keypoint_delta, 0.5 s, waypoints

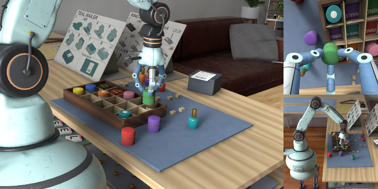R 51 392 1072, 1 100 1, -9 -1 100, 34, tips 0 -26 146, 22 12 146, -21 12 146. Base. Camera 518, 2 36 93, 100 -6 0

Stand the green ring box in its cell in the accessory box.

R388497529499501515494501484t500515494i482489491m519489491 B500500500
